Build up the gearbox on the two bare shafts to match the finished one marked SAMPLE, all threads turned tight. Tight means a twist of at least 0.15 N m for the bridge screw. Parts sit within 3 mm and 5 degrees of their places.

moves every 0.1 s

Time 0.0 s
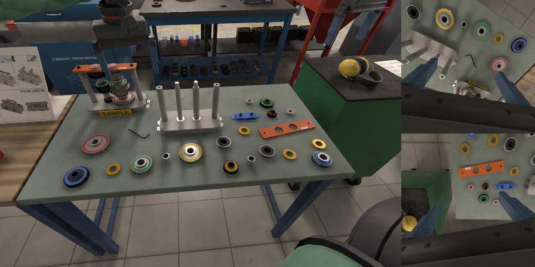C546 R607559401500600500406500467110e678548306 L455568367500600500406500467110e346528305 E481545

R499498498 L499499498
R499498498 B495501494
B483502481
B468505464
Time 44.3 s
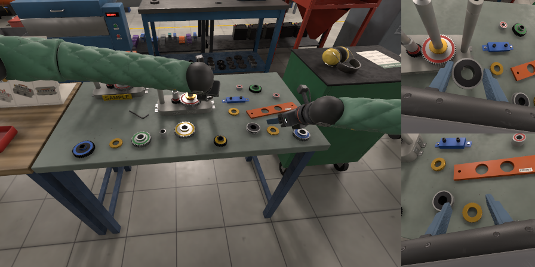C546 R574630394470570564591500542065e685552285 L504611414513571569598500481055e378545347 E494545

L478450515500496500500e489474492
L477452516500496500500e493478493
L476455523500495500500e492480493
L475461529501495500500e496483495
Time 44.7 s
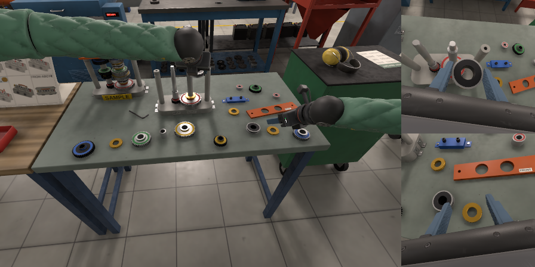C546 R574630394470570564591500542065e685552285 L494591424509571570599500487055e372534342 E494545

L477477532501496500500
L482490531500497500500
L487498525500497500500
L492501515
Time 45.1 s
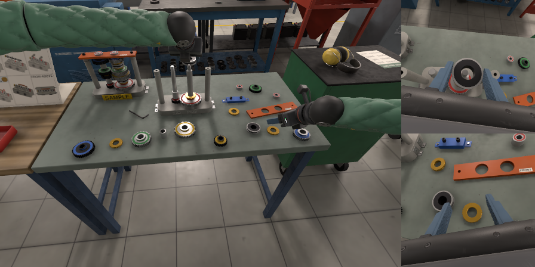C546 R574630394470571564591500542065e685552284 L488588436506571570600500492055e372532341 E494545

L496501506
hold
hold
hold
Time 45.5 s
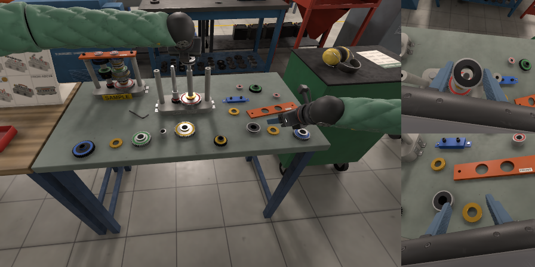C546 R574630394470570564591500542065e685552284 L487588437506571570600500492055e372533342 E494545

R499506499 L500504499
R499514498 L500511499e506509505
R499520498 L500515499e506509505
R499522499 L499516498e504511504
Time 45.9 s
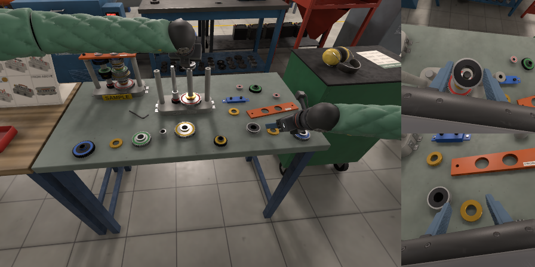C546 R574637394470571564591500542065e684553286 L488594437505571570600500492055e372535342 E494545

R499520498 L499518498e506513505
R499515498e496510509 L499520498e505517505
R499509498e497509507 L500527498e506520506
R499505499500500500460 L499537499e506524506
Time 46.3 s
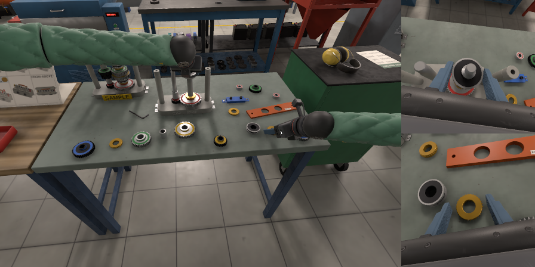C546 R574644393470571564591500542065e684557288 L488605437506571570600500492055e372540343 E494545

R499501500500500500460 L499540499e507525506
R499500500500500500460 L499540499e508527506
R499500499500500500490 L499535499e507525505
R499500499500500500490 L499530499e506521504
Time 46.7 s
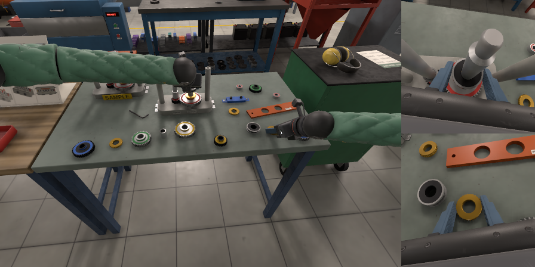C546 R574644393470570564591500543047e684557288 L488622437506571570600500492055e374550345 E494545

R499500499500500500490 L499520499e506516504
L499512499e506511503
L499504498
hold
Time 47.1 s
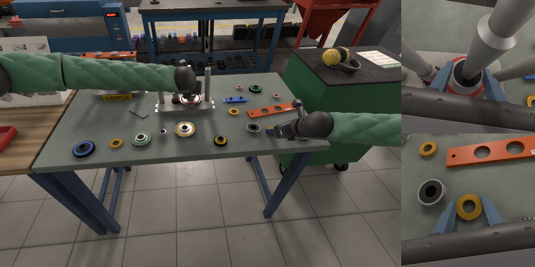C546 R574644393470570564590500543047e684557288 L488628437506571571600500492055e374554345 E494545

L499499499
hold
hold
hold
R498490500 L499499499500500500511
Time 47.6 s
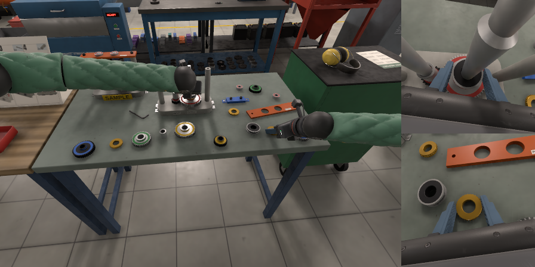C546 R574644393470570564591500543047e684557288 L488628437506571571600500492055e374554345 E494545

R496479501
R486469505
R476465510500501500500 L499498498
R467465515500502500500e482488537 L498495490
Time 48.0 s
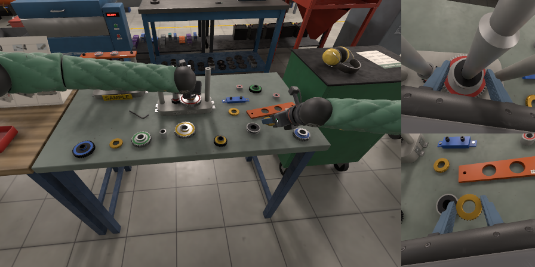C546 R566631397470571564591500542047e682554291 L487628436506571570600500492066e374554345 E494545

R462467517500502500500e479486543 L497491481
R460467518500503500500e476487545 L497489473
R460468518500503500500e472487546 L497489467500501500500
R460469518500502500500e471487544 L496495459500504500500
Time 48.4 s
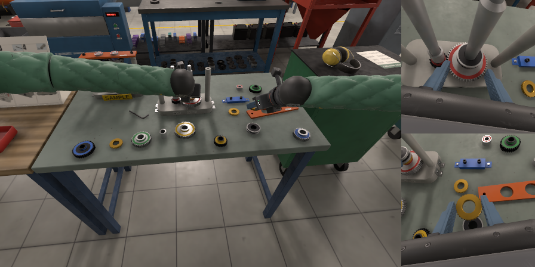C546 R550618405473571565592500538047e673548308 L487624424507571571600500490066e370552342 E494545

R460468519501502500500e469484543 L494498453500506500489
R460469518501502500500 L494502450500508500500
R461469518500502500500 L494503452500508500500
R460469518500503500500 L495505456499507500500
